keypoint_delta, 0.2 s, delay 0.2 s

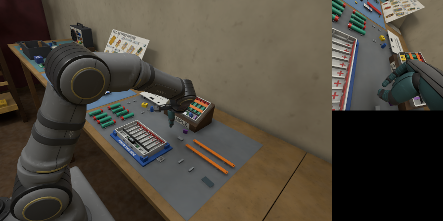R 42 436 626, -1 100 0, -9 -1 100, 1, tips 13 29 103, 14 49 104, 5 37 62. Base. Camera 508, 3 52 86, 100 -6 0

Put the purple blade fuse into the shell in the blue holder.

R566517512501501524518494534t499496501i499504501m500500500 B500500500
